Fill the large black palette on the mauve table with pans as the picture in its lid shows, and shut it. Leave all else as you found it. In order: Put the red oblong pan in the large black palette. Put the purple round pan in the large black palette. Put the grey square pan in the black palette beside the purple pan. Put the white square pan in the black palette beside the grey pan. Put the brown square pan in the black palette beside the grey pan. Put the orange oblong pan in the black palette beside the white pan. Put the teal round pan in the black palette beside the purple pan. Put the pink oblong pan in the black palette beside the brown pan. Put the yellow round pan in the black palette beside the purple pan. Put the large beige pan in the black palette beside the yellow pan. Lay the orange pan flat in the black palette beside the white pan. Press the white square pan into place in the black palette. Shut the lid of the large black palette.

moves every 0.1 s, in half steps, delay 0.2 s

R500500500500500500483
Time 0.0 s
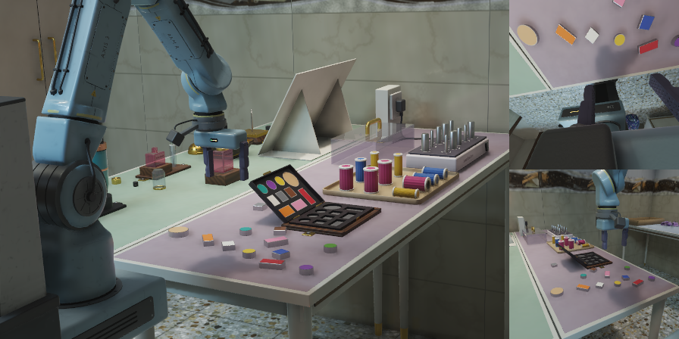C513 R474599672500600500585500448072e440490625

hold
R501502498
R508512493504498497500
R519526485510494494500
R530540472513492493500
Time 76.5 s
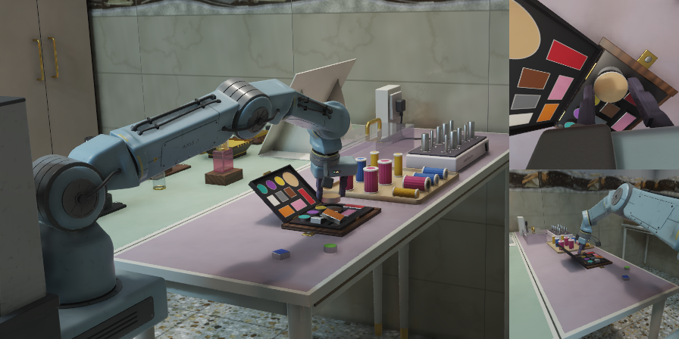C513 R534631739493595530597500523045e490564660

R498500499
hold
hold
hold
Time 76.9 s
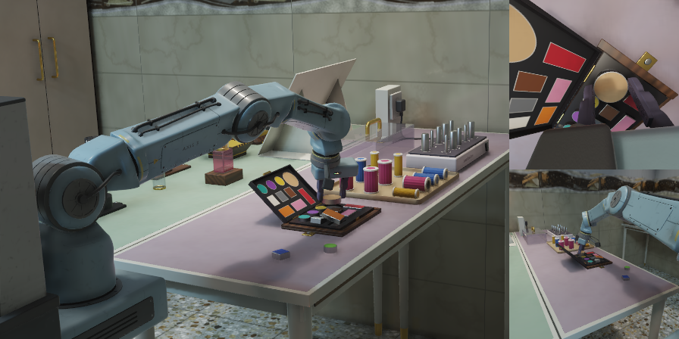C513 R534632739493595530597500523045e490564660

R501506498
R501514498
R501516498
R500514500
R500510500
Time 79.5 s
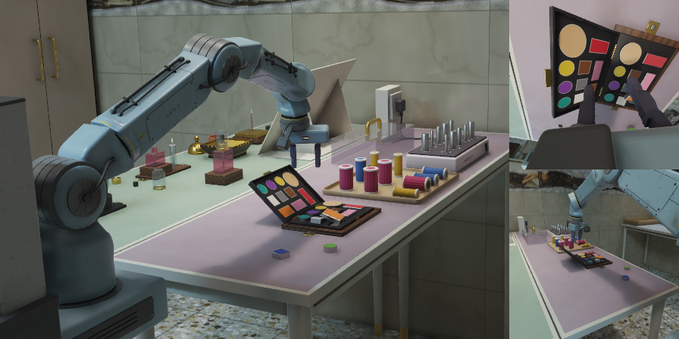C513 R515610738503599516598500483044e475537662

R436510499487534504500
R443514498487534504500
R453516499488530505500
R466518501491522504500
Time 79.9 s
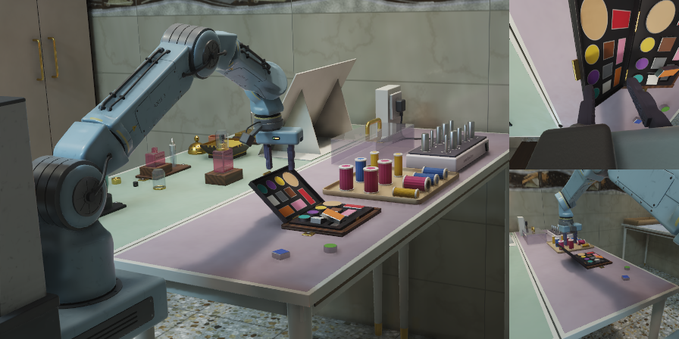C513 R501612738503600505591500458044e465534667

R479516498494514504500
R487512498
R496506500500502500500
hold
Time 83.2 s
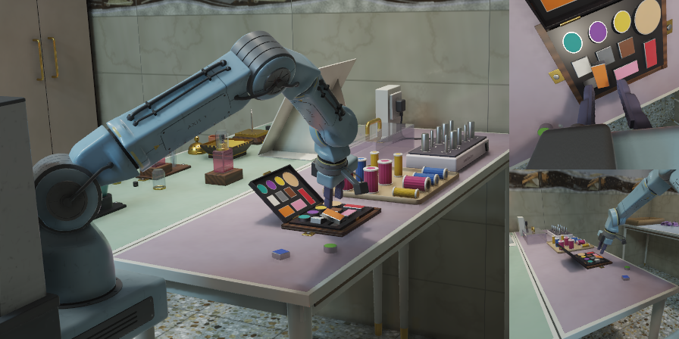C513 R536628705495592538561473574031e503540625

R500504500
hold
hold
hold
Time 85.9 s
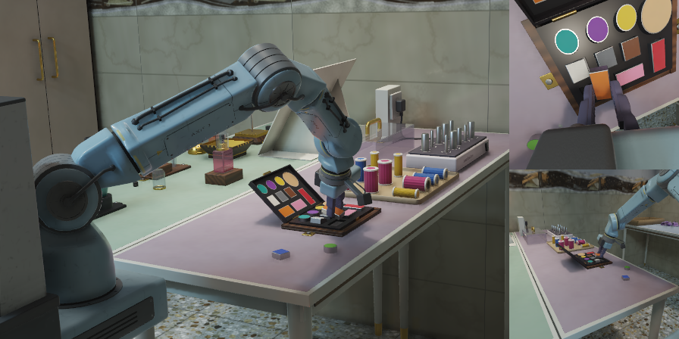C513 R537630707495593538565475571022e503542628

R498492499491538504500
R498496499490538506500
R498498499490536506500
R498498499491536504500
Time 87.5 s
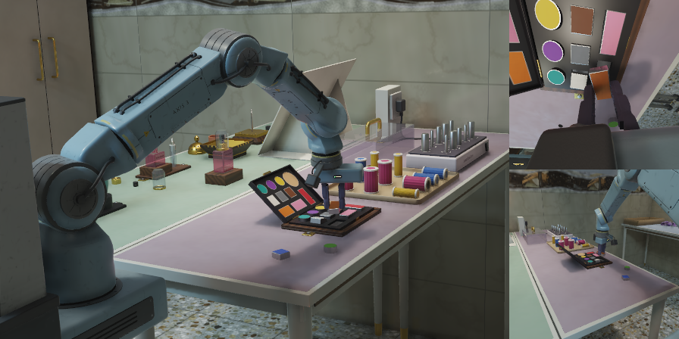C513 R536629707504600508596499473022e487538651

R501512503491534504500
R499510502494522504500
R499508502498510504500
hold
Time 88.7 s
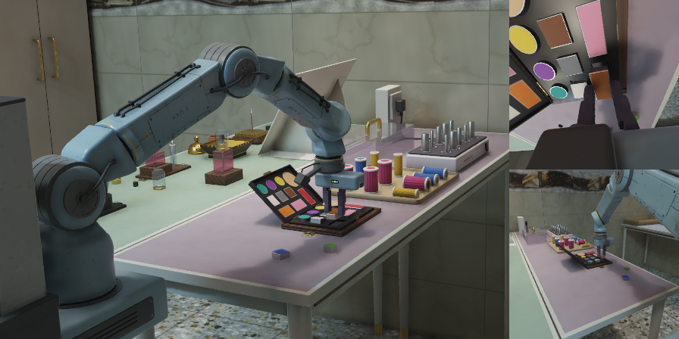C513 R536632708500600500585500447022e486543655

R500518496
R501514498
R500512500
R500510500
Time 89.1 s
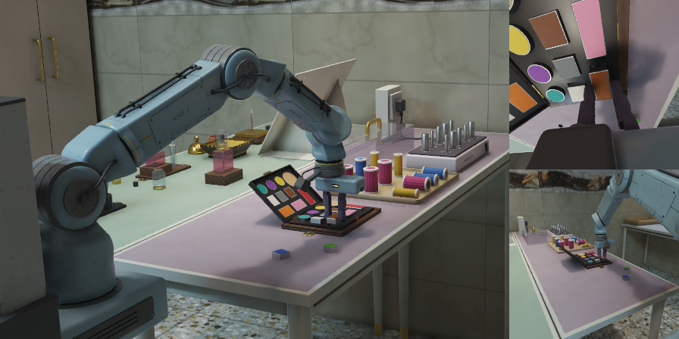C513 R536635707500600500585500447022e486544655

hold
R500502500
hold
hold
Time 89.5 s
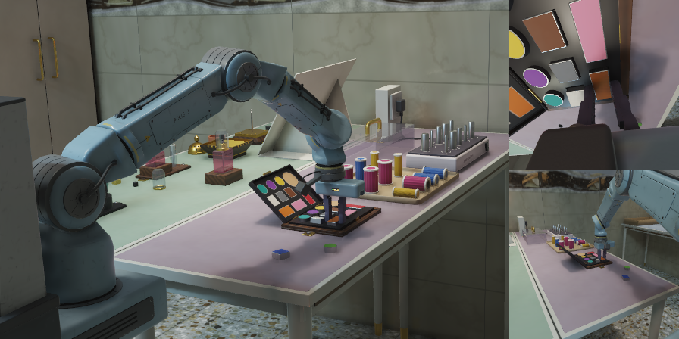C513 R536636707500600501585500447022e487545656

R500502500498500499510
R500502500498500499505
hold
R500498500
R500494500
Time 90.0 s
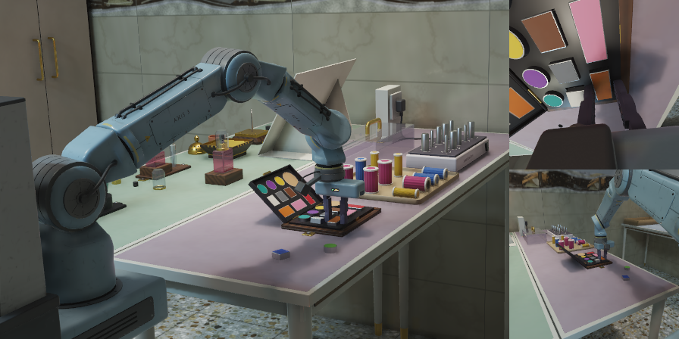C513 R536636707500600500585500447027e486545656

R500490500
R500484500500500500517
R500480500
R494480495
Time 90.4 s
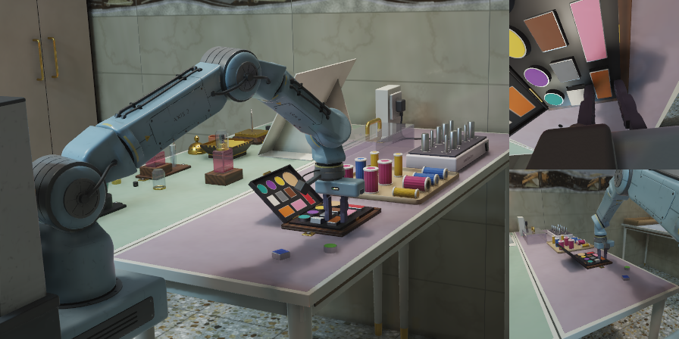C513 R536634707500600500585500447028e486544656

R484488487
R473494482
R464500478
R465506480
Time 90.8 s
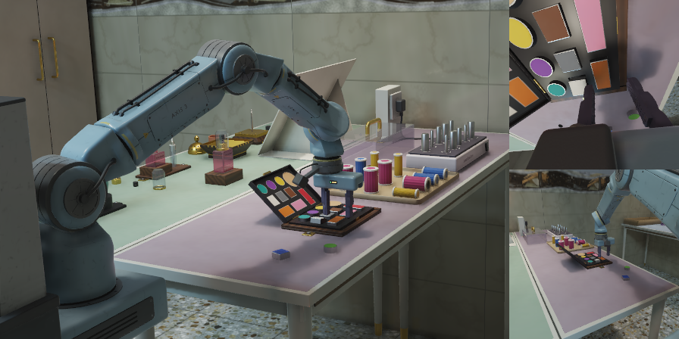C513 R533631705500600500585500447044e484539654

R476516486
R489520495
R497518501
R502512505
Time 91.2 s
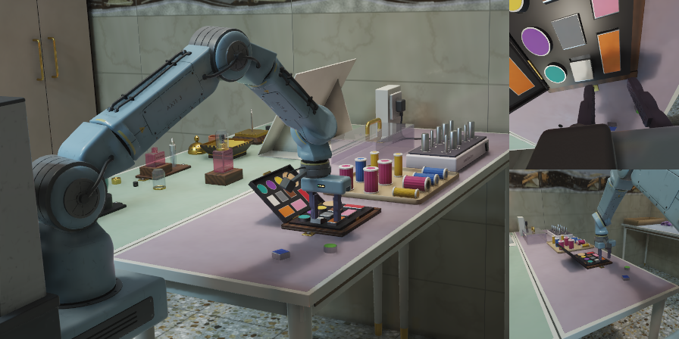C513 R527634702500600500585500447044e482535653

R505508507
R505502507
R505500507
R505498507
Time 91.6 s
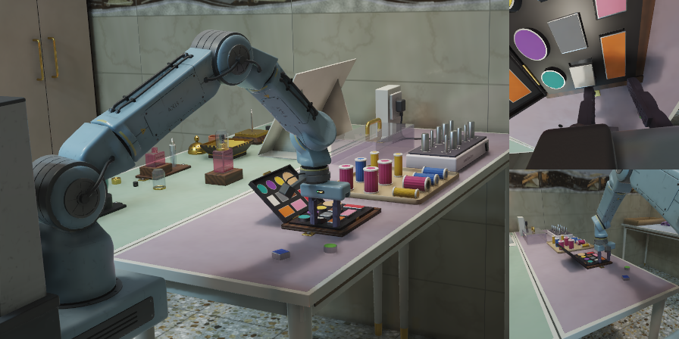C513 R528636703500600500585500447044e483537654

R504500506
hold
R501500503
hold
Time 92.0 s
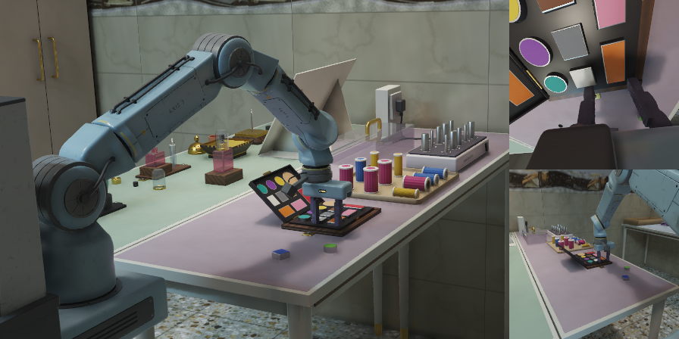C513 R529636704500600500585500447044e483538655

R499498497
R497492496
R499482497
R499476502
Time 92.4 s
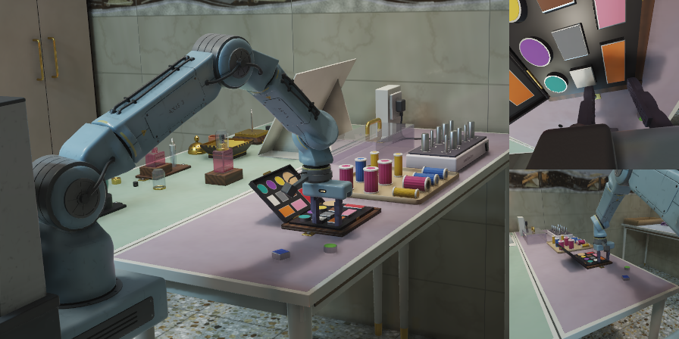C513 R529635704500600500585500447044e483537655

R500474504
R499480506
R500490504
hold
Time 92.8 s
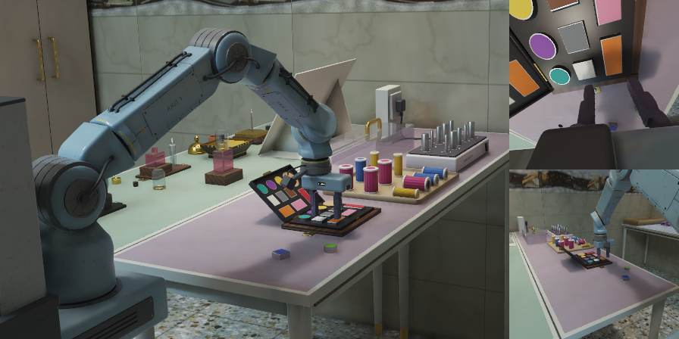C513 R528630704500600500585500447044e482535654

hold
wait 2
R497482501
R496460504
R487434513
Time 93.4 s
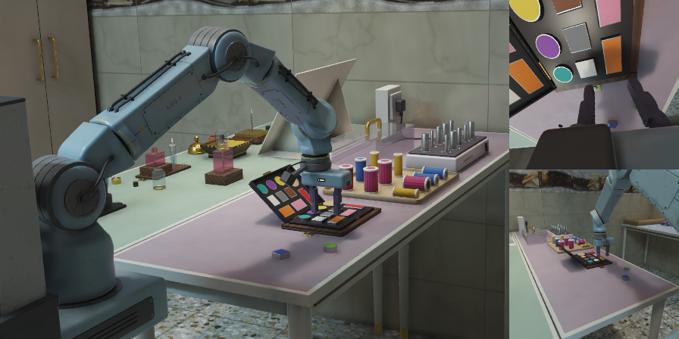C513 R528630705500600500585500447044e481534654

R477420524
R462416539
R451424549
R444448559
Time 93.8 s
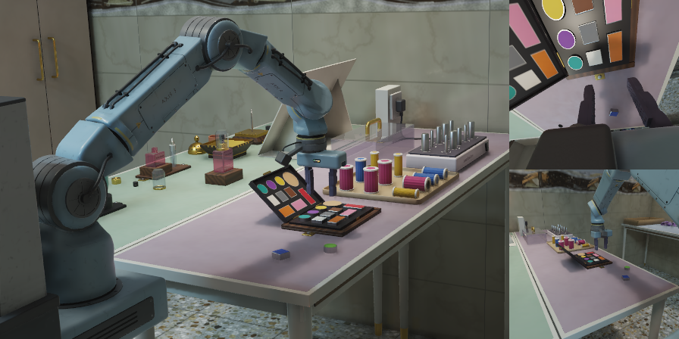C513 R525615709501600500585499447044e475527654

R443474561
R443496561
R441506560
R445518557
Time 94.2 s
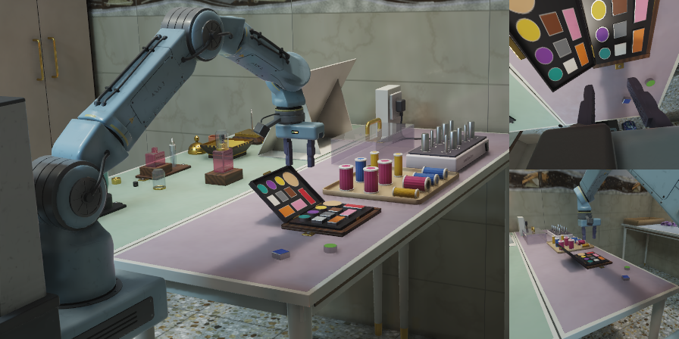C513 R511605723500600500585499447044e467526660

R449528553
R457534546
R464534536
R478530522
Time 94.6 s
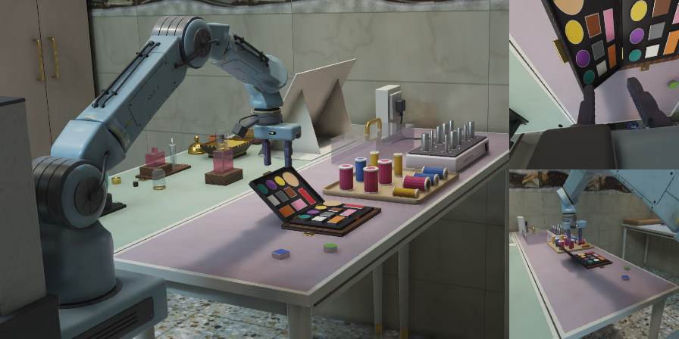C513 R501609733500600500585499447044e462532667

R487524512
R495514506
hold
hold
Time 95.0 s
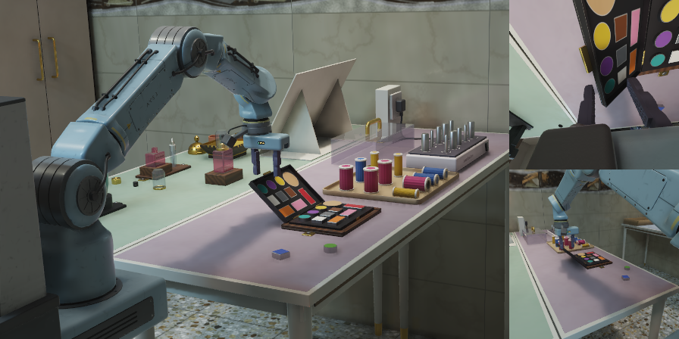C513 R496615738500600500585500447044e461535670

hold
R501510498
R501520498
R505520498
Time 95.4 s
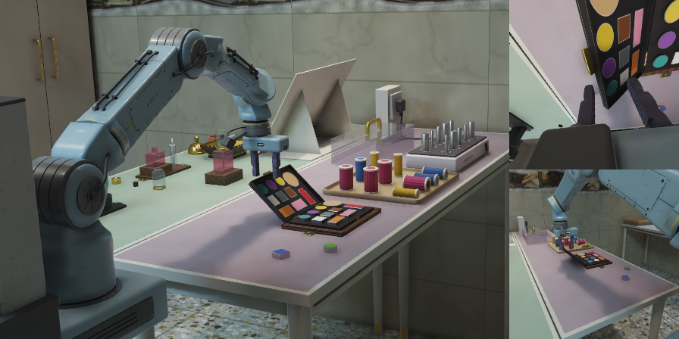C513 R496616738500600500585500447044e461535670

R509510496
R520486487
R530464479
R549452469
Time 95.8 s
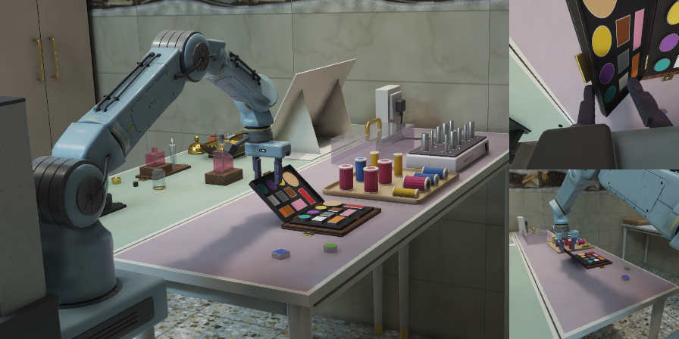C513 R498618737500600500585500448044e462536670

R564452461
R578462452
R587474447
R590492445
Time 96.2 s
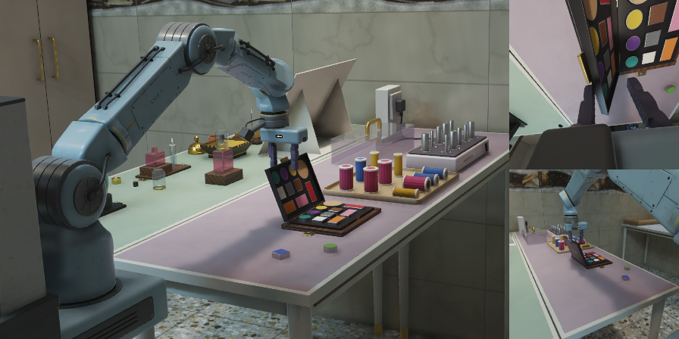C513 R511608728500600500585500447044e468532664

R588510445
R580528448e552524472
R572540454
R561550463
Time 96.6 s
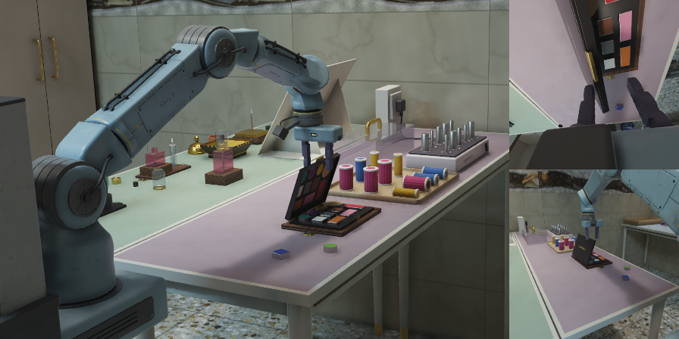C513 R530609717500600500585500447044e479535657

R551558470
R537558476
R527554482
R516546490
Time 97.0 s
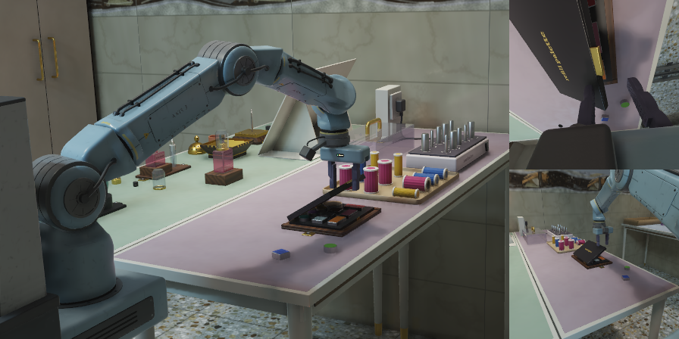C513 R541621709500600500585500447044e487544655

R513540493
R509530496
R505524498
R501520498
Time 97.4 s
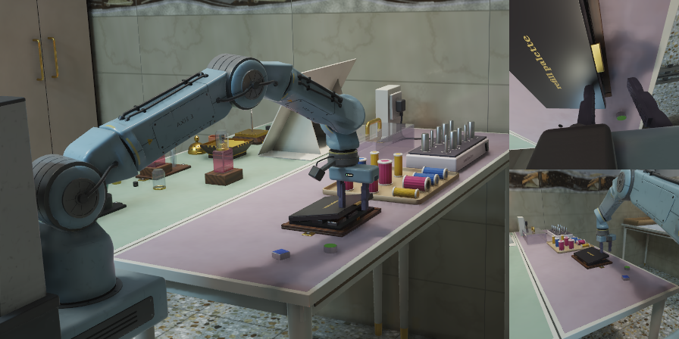C513 R545630708500600500585500447044e490549655

R501518498
R501516498
R501518498
R500520500
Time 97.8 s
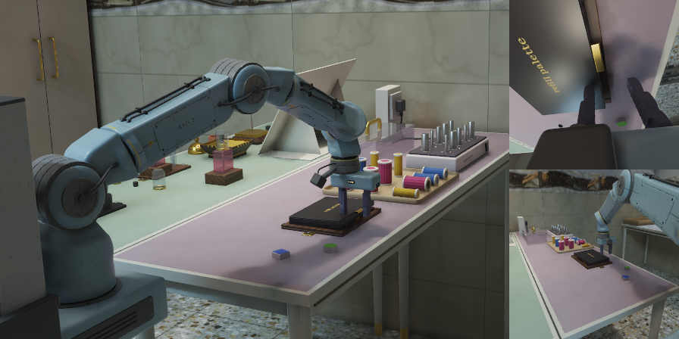C513 R545632708501600500585500447044e490551655

R500520500
hold
hold
R500520500
R500522500
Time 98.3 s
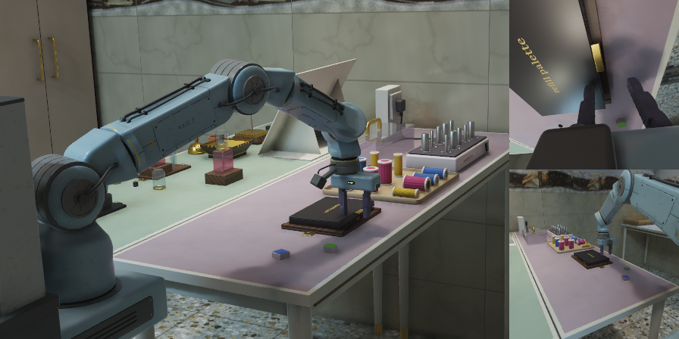C513 R545633708501600500585500447044e490551655

R500522500
R500524500
hold
hold
R500510500
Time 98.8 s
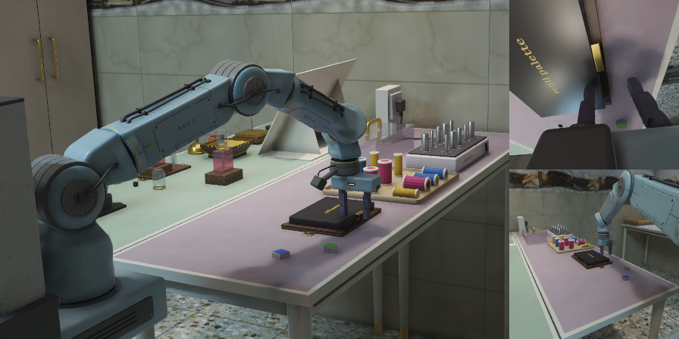C513 R545633708501600500585500447044e490552655

R498494499500500500528
R494466495500500500500
R487436487
R474424476
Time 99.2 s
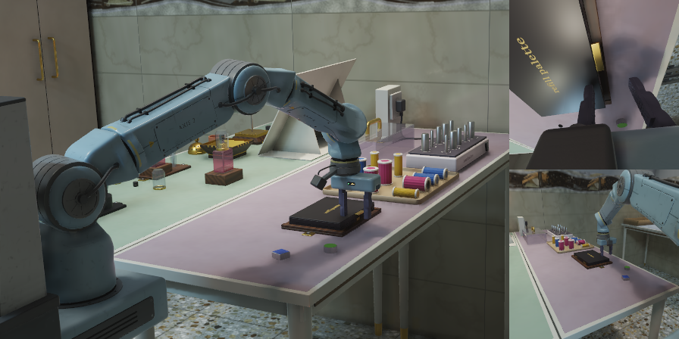C513 R544631707500600500585500447056e490549654

R462426465
R450436457
R449450454
R460468464
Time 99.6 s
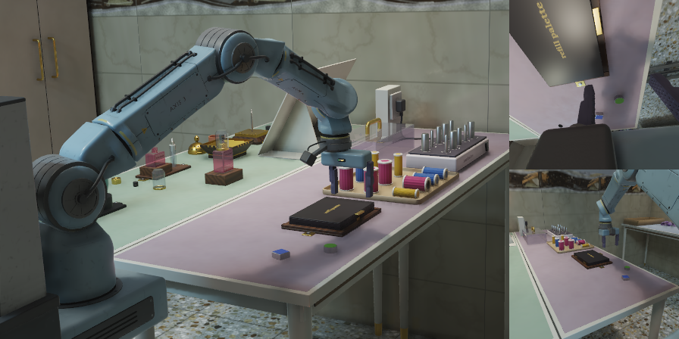C513 R536615700501600500585500447072e483530648

R472482475
R486494488
R496498496
hold
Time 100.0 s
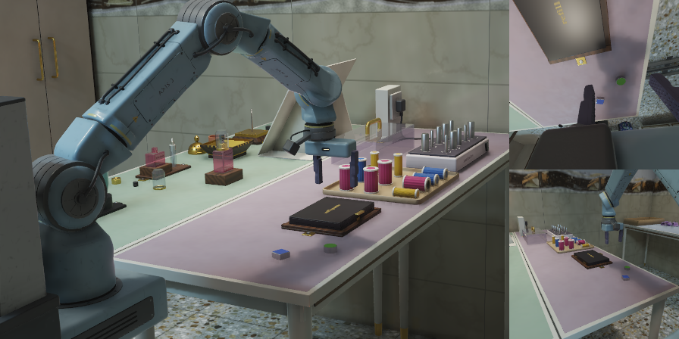C513 R530610694500600500585500447072e479521644

hold
hold
hold
hold
